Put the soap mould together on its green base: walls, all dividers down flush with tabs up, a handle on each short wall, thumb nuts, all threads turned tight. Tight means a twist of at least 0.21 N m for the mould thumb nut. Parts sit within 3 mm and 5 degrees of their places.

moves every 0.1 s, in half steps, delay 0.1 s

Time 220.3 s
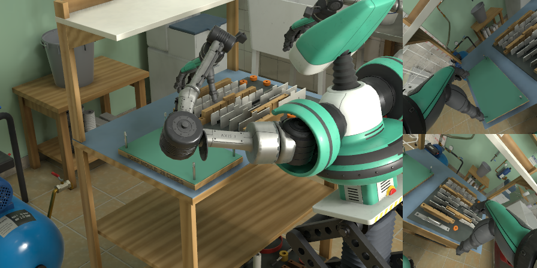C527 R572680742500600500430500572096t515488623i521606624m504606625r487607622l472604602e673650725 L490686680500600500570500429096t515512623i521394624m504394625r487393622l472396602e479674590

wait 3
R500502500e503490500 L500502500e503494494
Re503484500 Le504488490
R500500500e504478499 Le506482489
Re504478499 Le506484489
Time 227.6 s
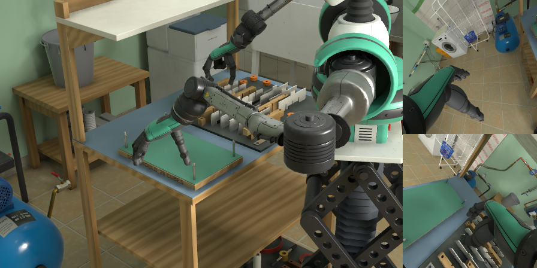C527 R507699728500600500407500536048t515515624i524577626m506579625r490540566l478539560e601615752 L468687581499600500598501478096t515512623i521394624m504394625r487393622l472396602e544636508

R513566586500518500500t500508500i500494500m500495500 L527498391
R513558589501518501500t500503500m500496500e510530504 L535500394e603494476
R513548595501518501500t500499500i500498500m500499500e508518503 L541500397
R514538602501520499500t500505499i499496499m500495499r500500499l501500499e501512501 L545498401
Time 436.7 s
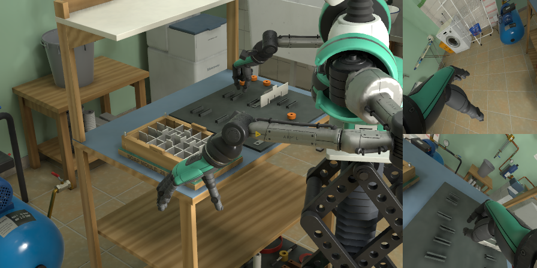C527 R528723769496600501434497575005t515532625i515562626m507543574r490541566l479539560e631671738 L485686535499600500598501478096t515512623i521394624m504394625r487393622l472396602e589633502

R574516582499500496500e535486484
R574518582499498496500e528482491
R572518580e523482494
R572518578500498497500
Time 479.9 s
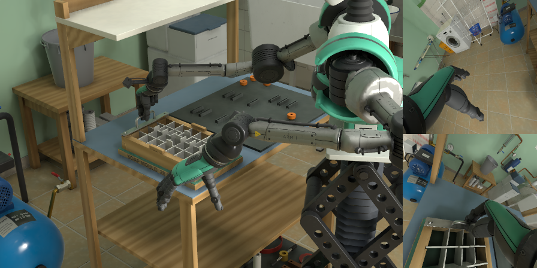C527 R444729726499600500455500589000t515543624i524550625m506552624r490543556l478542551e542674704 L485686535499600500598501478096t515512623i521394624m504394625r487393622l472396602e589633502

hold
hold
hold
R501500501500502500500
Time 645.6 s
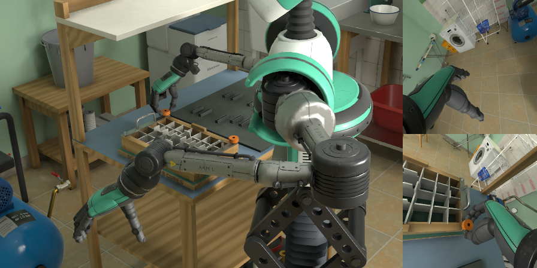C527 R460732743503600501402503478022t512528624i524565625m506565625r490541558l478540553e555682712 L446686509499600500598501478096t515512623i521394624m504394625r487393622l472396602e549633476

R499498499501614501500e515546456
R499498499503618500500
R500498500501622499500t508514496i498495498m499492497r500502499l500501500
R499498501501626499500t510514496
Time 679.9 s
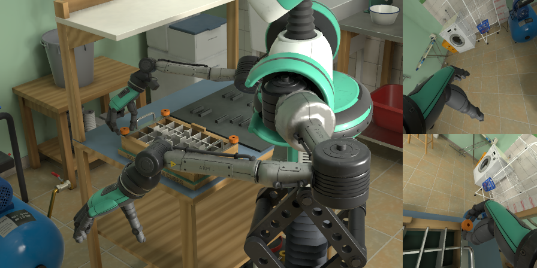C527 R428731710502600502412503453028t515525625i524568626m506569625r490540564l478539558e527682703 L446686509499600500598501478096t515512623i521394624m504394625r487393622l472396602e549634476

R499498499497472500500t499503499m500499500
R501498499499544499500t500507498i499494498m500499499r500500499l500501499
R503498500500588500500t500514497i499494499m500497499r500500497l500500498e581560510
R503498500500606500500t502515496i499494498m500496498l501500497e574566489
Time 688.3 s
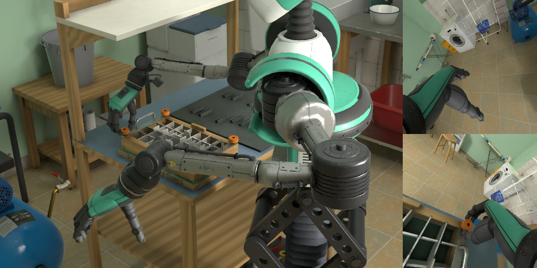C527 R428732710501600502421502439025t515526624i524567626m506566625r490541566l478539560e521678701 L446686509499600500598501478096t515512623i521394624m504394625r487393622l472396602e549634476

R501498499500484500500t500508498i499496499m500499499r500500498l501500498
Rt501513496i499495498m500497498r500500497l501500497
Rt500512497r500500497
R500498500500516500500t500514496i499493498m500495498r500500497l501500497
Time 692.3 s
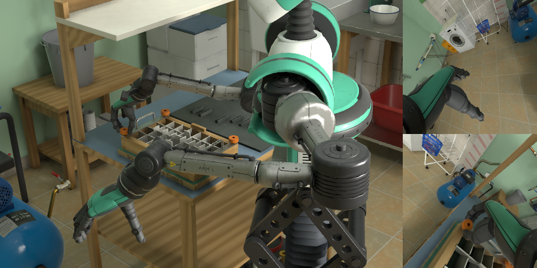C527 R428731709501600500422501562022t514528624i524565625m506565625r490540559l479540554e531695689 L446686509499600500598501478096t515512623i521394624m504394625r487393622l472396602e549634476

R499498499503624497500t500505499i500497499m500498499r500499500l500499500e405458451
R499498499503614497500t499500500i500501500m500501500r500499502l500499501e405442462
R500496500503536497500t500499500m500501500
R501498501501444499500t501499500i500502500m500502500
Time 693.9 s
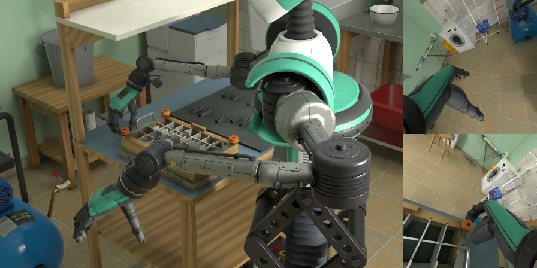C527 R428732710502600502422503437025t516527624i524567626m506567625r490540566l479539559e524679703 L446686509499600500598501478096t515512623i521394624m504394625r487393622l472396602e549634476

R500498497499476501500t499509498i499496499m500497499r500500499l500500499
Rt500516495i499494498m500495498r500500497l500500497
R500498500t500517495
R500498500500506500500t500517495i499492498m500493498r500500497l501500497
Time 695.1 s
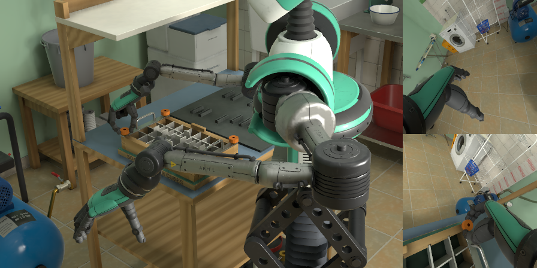C527 R428732709502600501400502509023t514527624i524565625m507565625r490541558l479540552e535689700 L446686509499600500598501478096t515512623i521394624m504394625r487393622l472396602e549634476

R500500503500622500500
R500500503501626499500
R500500503503626497500t502512497i499495499m499495498r500501499
R500500503501626496500t500504500i500499500m500499500r501500500
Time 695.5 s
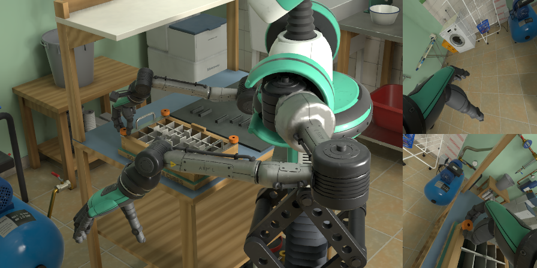C527 R428731709500600500441500581023t514527624i524565625m507565625r490541557l478541552e527694687 L446686509499600500598501478096t515512623i521394624m504394625r487393622l472396602e549634476

R501498501500602497500t499500500i500501500m500501500
R501500499500516497500t500500499i500502500m500502500r500499500
R501502501500430497500t501499499i500503500m500502500e555526538
R504502501501386499500t501498500i500503500m500503500
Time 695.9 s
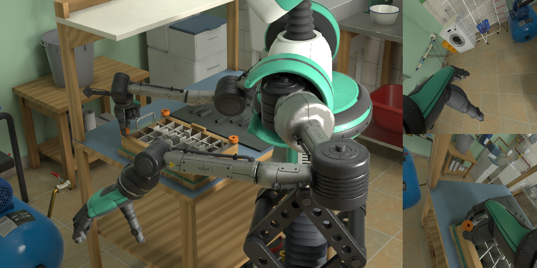C527 R428731710500600500501500600026t513525625i524565625m507566626r491541557l478541551e514689677 L446687509499600500598501478096t515512623i521394624m504394625r487393622l472396602e549634476

R504500501501376499500
R501500499500374500500
R499500499499374499500i500501500m500501500r500500503l500499502e555480578
R499500499497378500500t500501500i500501500l500499503
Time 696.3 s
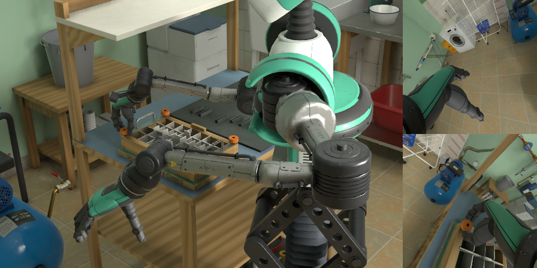C527 R428731710502600502423500564031t515523624i524568625m506569625r490541557l478541551e531693690 L446686509499600500598501478096t515512623i521394624m504394625r487393622l472396602e549634476

R500498500497382500500i500501500r500501505
R500498500497386503500r500499505l501499505
R500498500497386503500t500502500m500498500r500499506l501499506
R500498500496392501500t500506500i500496500m500495500
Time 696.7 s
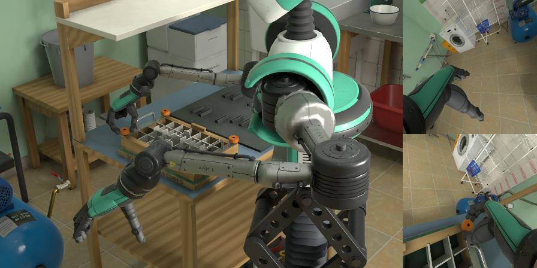C527 R428732710502600502401503486031t515524624i524569625m506570625r490541562l479540555e533686702 L446686509499600500598501478096t515512623i521394624m504394625r487393622l472396602e549634476

R499498499497398500500m500495500
R497498497497418500500t500505500i500496500m500494500
R500496497497486500500t500504499i500498499m500499499l500500499
R501498499499554501500t501511497i499496499m500497498r500501498l500500498
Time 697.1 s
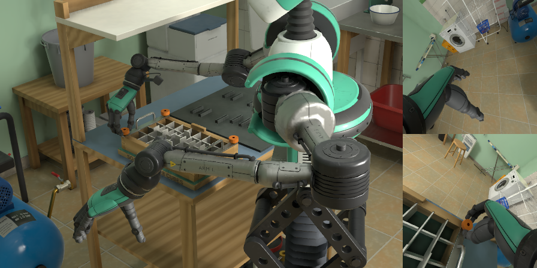C527 R428732710502600502433503425024t515527625i524567625m506565626r490540566l479539560e518675701 L446686509499600500598501478096t515512623i521394624m504394625r487393622l472396602e549634476

R504500499500592500500t501517495i499495499m500495497r500500497l500500497e585562508
R501498499500608500500t503516495m499493497r500500497l501500497e571568480
R500498500500618500500t504516495i499493498m499492497r500500497
R499498499501620501500t504515496i499492498r500500497l501501498e531552455
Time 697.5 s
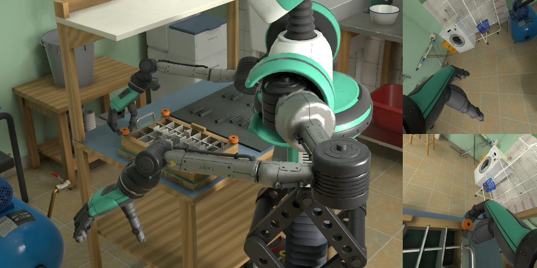C527 R428732710502600501405503469022t513529624i524567625m506565625r490540563l479539557e530685701 L446686509499600499598501478096t515512623i521394624m504394625r487393622l472396602e549634476

R499498499501620501500r500500497l500500498
R499498499501622501500r500500497l500500498
R497498500503624500500
R497498500501626499500m500493498r500501497l500501498
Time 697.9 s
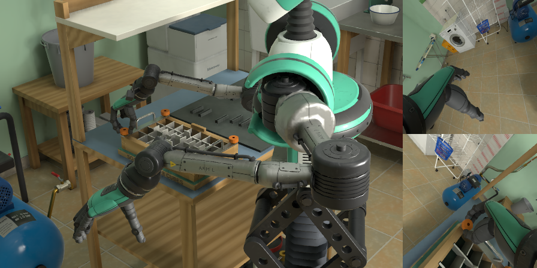C527 R428732710501600500414501551022t514529624i524566625m506564625r491540560l479539554e533694690 L446686509499600500598501478096t515512623i521394624m504394625r487393622l472396602e549634476

R499498499501626499500t502510498i499496499m500496499r500500499l500500499e414474442
R499498499503626497500t500502500i500499500m500499500r500500501l500500501e404448461
R499496499504588499500t500499500i500501500m500501500
R499498501501498499500i500502500m500502500
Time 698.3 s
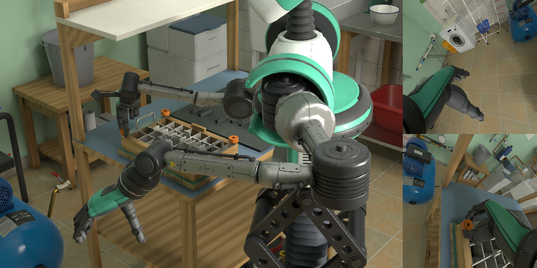C527 R428732709501600500485500599023t513527625i524566625m506564625r491540558l479540553e517690679 L446686509499600500598501478096t515512623i521394624m504394625r487393622l472396602e549634476

R499498501500418500500t502499500i500503500m500502500
R503498503500382500500t501498499i500503500m500502499
R504498501500376500500t500499499i500501500
R501500501500374500500
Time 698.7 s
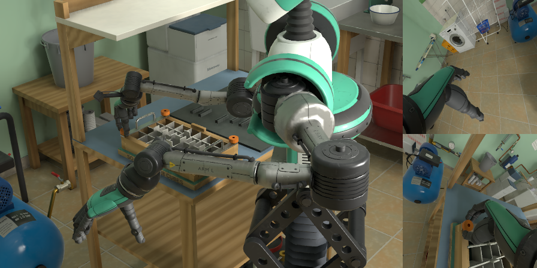C527 R428731709502600501453500588028t514525625i524569625m506567625r491540560l479540554e524693684 L446687509499600500598501478096t515512623i521394624m504394625r487393622l472396602e549634476

R497500500499376501500t500499500m500501500r500500502l500500501
R497498500499378501500t501499500i500501500r500500503l501499502
R500498500499382501500m500501501r500500504l501499503
R500496503497384503500r499501503
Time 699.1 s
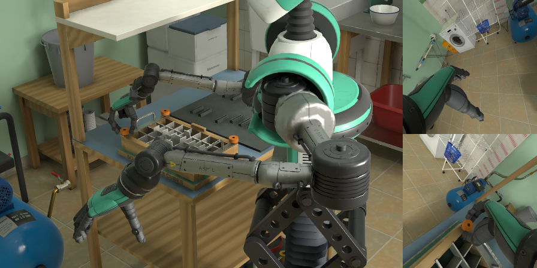C527 R428732709503600502402502521030t514524624i524569625m506569624r491540561l479539555e534690698 L446686509499600500598501478096t515512623i521394624m504394625r487393622l472396602e549634476

R500496503497386503500t501502500i500497500m500499500r499500504l500500503
R499496501497394503500t500504500i500495500m500495500
R497498500497400500500
R499498499497420500500t500503500i500501500m500495500
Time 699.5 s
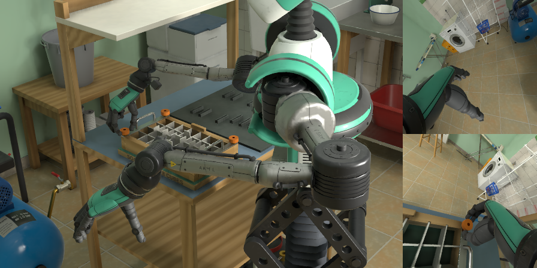C527 R428732710502600502417503445027t515525624i524568625m506567625r490540566l479539559e526681702 L446686509499600500598501478096t515512623i521394624m504394625r487393622l472396602e549634476

R500496497497456500500t500499501i500499500m501500500
Rt500506499i499496499m500498499r500500499
Rt500513497i499493499m500496498r500500497l500500498
Rt501516495i499492498m500493497l501500497
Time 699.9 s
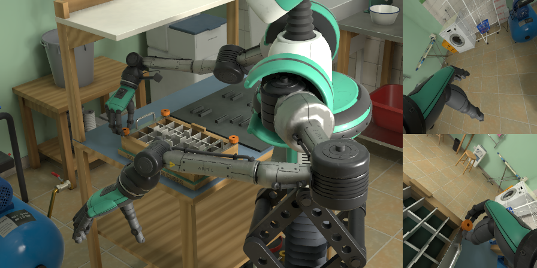C527 R428732710502600501442502418025t515525625i524566625m506565625r490540566l479539559e514673700 L446687509499600500598501478096t515512623i521394624m504394625r487393622l472396602e549634476

R500500500500518500500r500500497
R500500500501552501500t501515496i499491498m500492497r500500497l501501497
R501500501501580501500i499492498r500500497
R500500500500596503500t502516496r500500497l500500498e582562500
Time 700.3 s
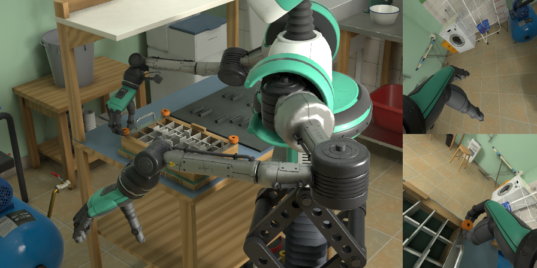C527 R428732710502600501430502428023t515527624i524564625m507565625r490540562l479539556e520677701 L446687509499600500598500478096t515512623i521394624m504394625r487393622l472396602e549634476

R501500501499606501500t503515496i499493498r500501497l500500498e566560481
R501500501500612500500l500500498
R499502501500616500500t504516496m499491497r500501497l500501498
R500500503500620500500
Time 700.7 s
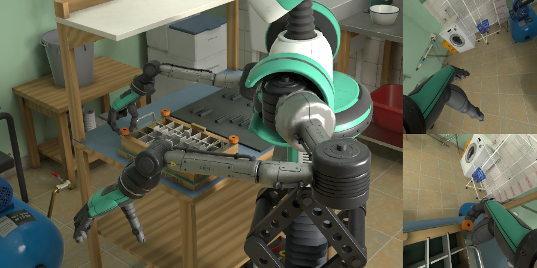C527 R428732709501600501400501493022t513527624i525564625m507565625r490541559l479540553e534689699 L446686509499600500598501478096t515512623i521394624m504394625r487393622l472396602e549634476

R500500503500622500500r500501498l500501499
R500500503501610499500
R501500501501580499500t508515496r500501499l500501499
R500500500500488500500
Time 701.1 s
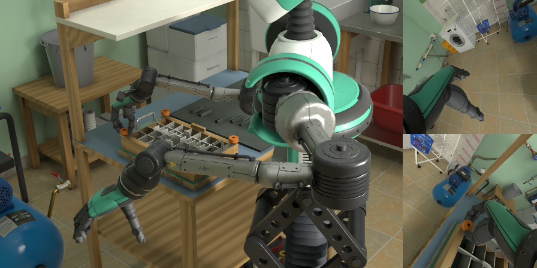C527 R428732709500600500427500568021t510528624i525563625m506564625r490542556l478541551e531695688 L446686509499600500598501478096t515512623i521394624m504394625r487393622l472396602e549634476

Rt511515496i497494498r499501499
hold
hold
Rt505516496i498492498m500494498
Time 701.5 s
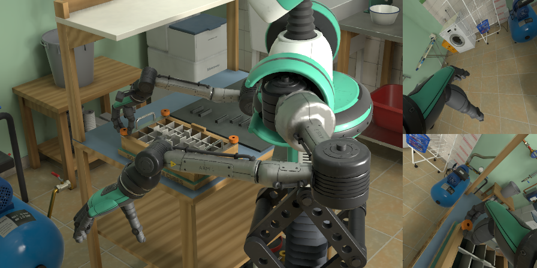C527 R428732710500600500423500564021t515527624i524564625m506563625r490543556l478542551e531695688 L446686509499600499598501478096t515512623i521394624m504394625r487393622l472396602e549634476

Rt504513497i498493498m500495498
Rt502505499i499498499m500498499
Rt501500500i500501500m500500499
Rt501499500i500501500m500501500
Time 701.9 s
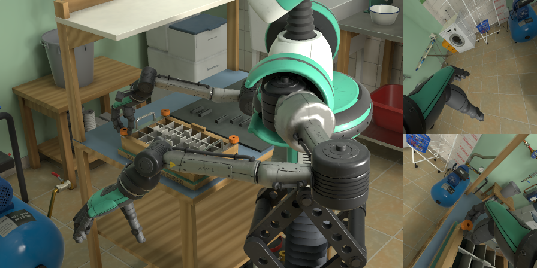C527 R428732710500600500423500564022t514527624i524564625m506564625r489543556l478542551e531695688 L446686509499600500598501478096t515512623i521394624m504394625r487393622l472396602e549634476

Rt501498500i500502500m500502500
Rt501498500i500502500m500502500
Rt501498500i500503500m500503500
Rt500499500
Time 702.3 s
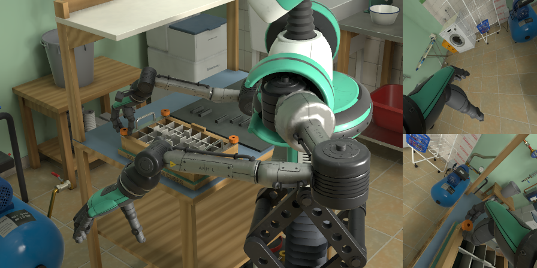C527 R428732709500600500423500564028t515524624i524568625m506567625r489543556l478542551e531695688 L446686509499600500598501478096t515512623i521394624m504394625r487393622l472396602e549634476

Ri500502500m500502500r500500501l500500501
R499500501501500499500m500502500r500499504l500499504
Rt500502500i499498500m500498500r501498510l501498509
R499500501501500499500t500505500i499495500m500496500
Rm500496500
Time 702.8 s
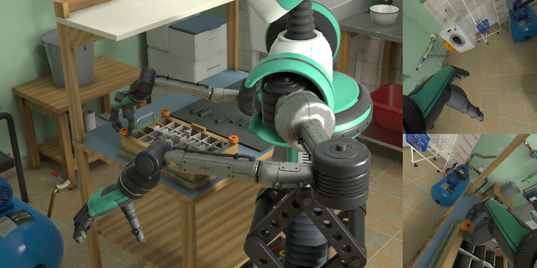C527 R428732710501600501423500564030t515524624i524569625m506569625r490541561l478540555e531695688 L446686509499600500598501478096t515512623i521394624m504394625r487393622l472396602e549634476

Rt500499500i500495500m500496500
Rt500503499i500499500m501500500
Rt501508498i500498499m500499499r500500499l500500498
Rt501513497i499497498m500497498r500500497
Ri499496499l501500497
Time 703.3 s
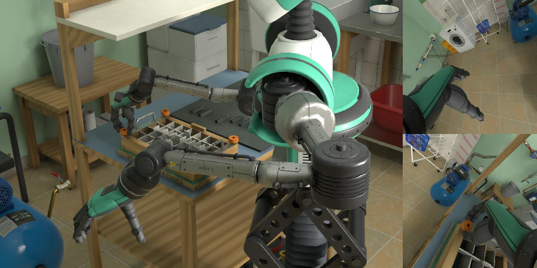C527 R428732710501600501423500564025t515525624i524565625m506565625r490541566l479540559e531694688 L446686509499600500598501478096t515512623i521394624m504394625r487393622l472396602e549634476

Rm500496499r500500497
Rr500500497l501501498
Ri500495499l500500498
Rm500497499r499500497l500500498
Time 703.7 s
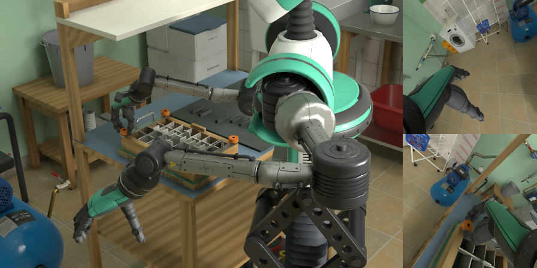C527 R428732710501600501423500564023t515526624i523565625m506564625r491541562l479540556e531695688 L446686509499600500598501478096t515512623i521394624m504394625r487393622l472396602e549634476

Rl500500498
Rr500501497l500501498
hold
Rt501514496i499495498m500496498l500501498
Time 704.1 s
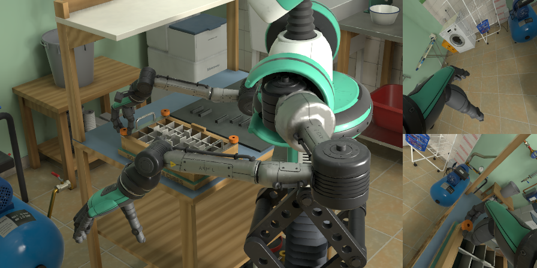C527 R428732710501600501423500564023t515526624i524564625m506564625r490541558l479541553e531695688 L446686509499600500598501478096t515512623i521394624m504394625r487393622l472396602e549634476

R500498500500510500500t502524492i498490496m499491496r499501499
R499498499500522500500t503533488i498485495m499487495
R499498499500528500500t504532488m499487495r500501499
R499498501501530499500t506532487i497485495m500486494r500501499
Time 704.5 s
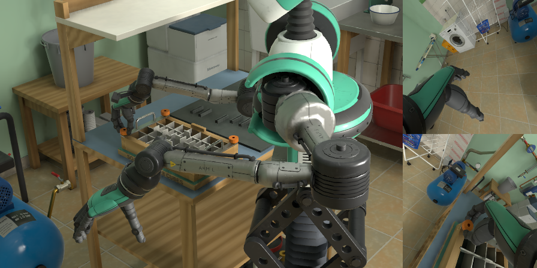C527 R428732709501600501430500571020t513528624i524563625m506563624r490542557l478541551e530695687 L446686509499600500598501478096t515512623i521394624m504394625r487393622l472396602e549634476

R499498501501530499500t507532487
R499498501500530500500
R499498501500530500500t510532487
R500498500500530500500
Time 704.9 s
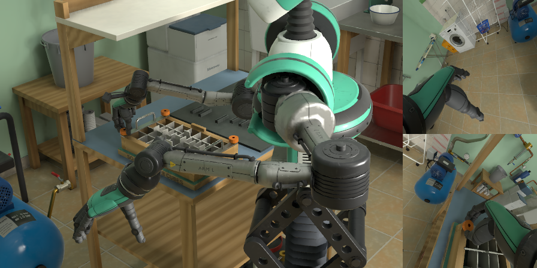C527 R428732709501600501446500584020t509528624i524563625m507564625r490543556l478541551e526694683 L446686509499600500598501478096t515512623i521394624m504394625r487393622l472396602e549634476

R500498500500522500500t513533487m499485493
R501498501500516500500
R501498501500512500500t516532487
R501498501501512499500
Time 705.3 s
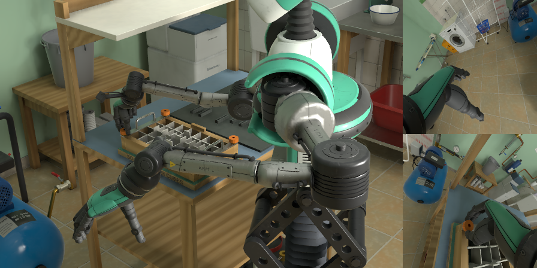C527 R427732709501600501458499591020t507528623i524562625m507564625r490543556l478541551e523694681 L446686509499600500598501478096t515512623i521394624m504394625r487393622l472396602e549634476

R501498501501512499500t517533487m498484493
R500498500500510500500
R500498500500510500500t518533487
R501498501500512500500
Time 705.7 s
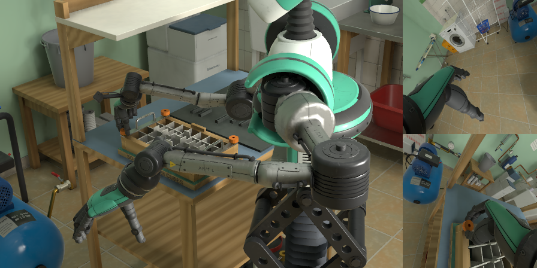C527 R428732709501600501464499593020t508528623i524562625m506564625r490543556l478541551e521693679 L446686509499600500598501478096t515512623i521394624m504394625r487393622l472396602e549634476

R501498501500512500500
R500498500500512500500t518533486i497485494e490492501
R500498500500512500500
R500500500500496500500e503502497
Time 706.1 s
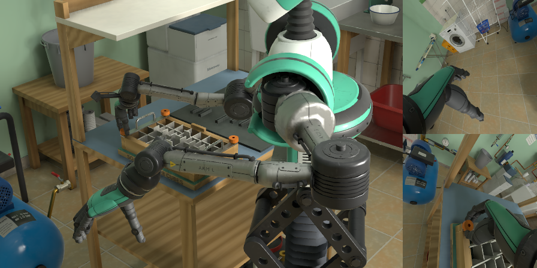C527 R428732709501600502471499596020t509528624i523562625m506564625r490543556l478541551e520692679 L446686509499600500598501478096t515512623i521394624m504394625r487393622l472396602e549634476

Rt519534486
hold
hold
hold
Rt511520494i499491497m500491496
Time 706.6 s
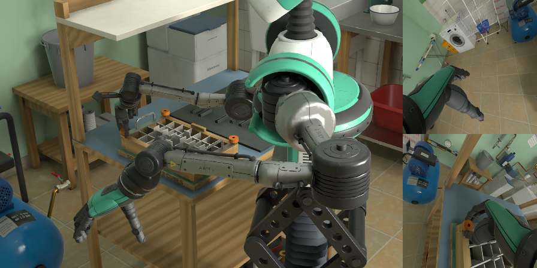C527 R428732709501600502467499595021t511528624i523563625m506564625r490543556l478541551e520693679 L446686509499600500598501478096t515512623i521394624m504394625r487393622l472396602e549634476

Rt501502500i500499500m500499500
Rt500499500i500501500m500501500
R500500500t501499500i499502500m500501500
R500500500500502500500t502499500i499502500m500502500
Rt502498500i500503500m500502500
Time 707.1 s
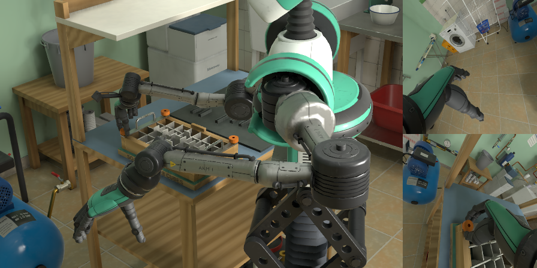C527 R428732709501600502468499595025t510525624i523565625m506566625r490543556l478541551e520693679 L446686509499600500598501478096t515512623i521394624m504394625r487393622l472396602e549634476

Rt503494500i500506500m500506500r500498502l500499502
Rt504495500i501505500m500505500r500499504l500499503
Rt503498500r500499503
Rt502501500r500499506l501499505
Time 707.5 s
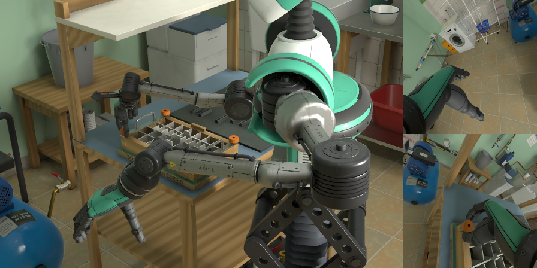C527 R428732709501600502469499595036t514520624i523571625m506571625r490541559l478540554e520693679 L446686509499600500598501478096t515512623i521394624m504394625r487393622l472396602e549634476

hold
Rr500500504l501499504
Rr500500502l500500502
Rr500500502
hold
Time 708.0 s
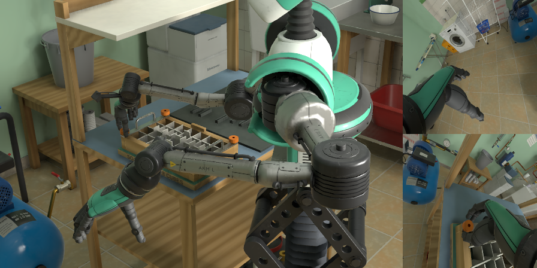C527 R428732709501600502469499595035t515521624i524571625m506572625r490540565l479539559e520693679 L446686509499600500598501478096t515512623i521394624m504394625r487393622l472396602e549634476

R500490500
R501468499
R506450503
R513440507
R525446514
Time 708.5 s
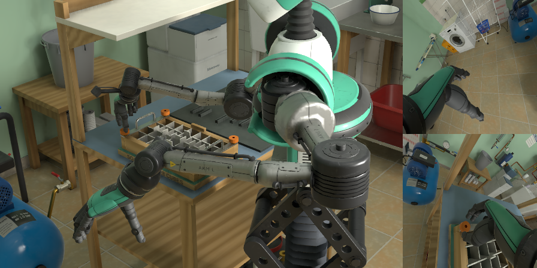C527 R428726710501600502469499595035t515521624i524571625m506572625r490540566l478539559e520692679 L446686509499600500598501478096t515512623i521394624m504394625r487393622l472396602e549634476

R545462523
R565480534
R582488545
R593490551
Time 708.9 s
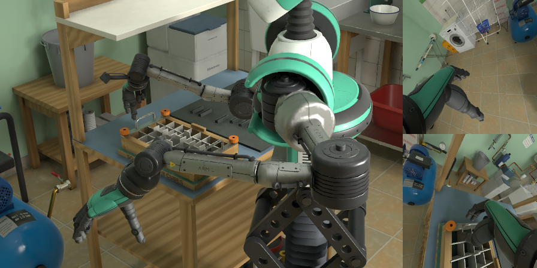C527 R437718714501600502469499595035t515521624i524571625m506572625r490540566l478539559e526694683 L446687509499600500598501478096t515512623i521394624m504394625r487393622l472396602e549634476

R599492554
R599494554e585514531
R599496554e586508529
R599498554499502499500
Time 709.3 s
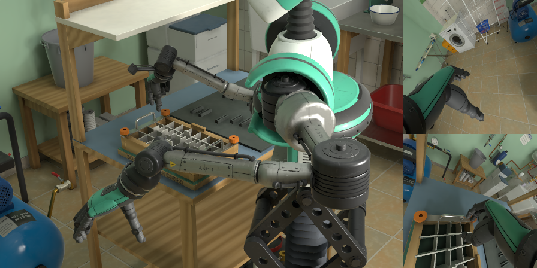C527 R456716725501600501469499595035t515521624i524571625m506572625r490540566l478539559e543699689 L446686509499600500598501478096t515512623i521394624m504394625r487393622l472396602e549634476

R599500554
R598502552
R598504552
R598506552
